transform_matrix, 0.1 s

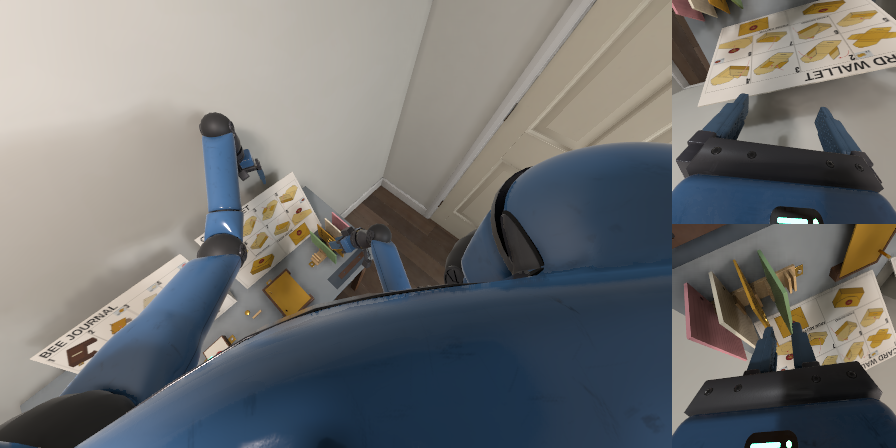R 399 -145 158, 42 46 -78, -38 87 31, 24. L 642 80 337, 0 0 -100, 0 100 0, 94. Base. Camera 90 -24 951, 43 -17 -89, -37 -93 0
right matrix: -0.823 -0.380 0.423 0.399 -0.166 0.872 0.460 -0.145 -0.544 0.308 -0.781 0.158; gripper: 0.024
left matrix: -1.000 0.000 0.000 0.642 0.000 1.000 0.000 0.080 0.000 0.000 -1.000 0.337; gripper: 0.094
base: 0.000 0.000 0.000

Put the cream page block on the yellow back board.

right matrix: -0.777 -0.398 0.488 0.433 -0.268 0.910 0.316 -0.171 -0.570 0.115 -0.814 0.155
